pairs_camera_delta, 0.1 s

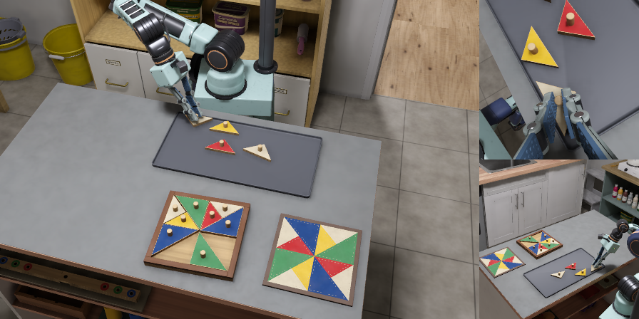R -135 -140 1497, 40 77 49, -53 64 -56, 11. Camera 1074, -1 -66 -75

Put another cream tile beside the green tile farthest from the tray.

position x=+0 y=-9 z=-12 grip=-11
